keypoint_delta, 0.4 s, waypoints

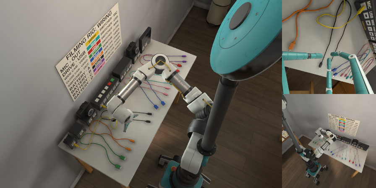R -63 1274 615, 11 91 39, 26 -41 88, 24, tips 0 -29 167, 11 7 200, -12 7 200. Base. Camera 1367, 0 85 53, 100 0 0

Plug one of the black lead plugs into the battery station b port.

R543498480531497485563501455t500500500i500500500m500500499 B500500500
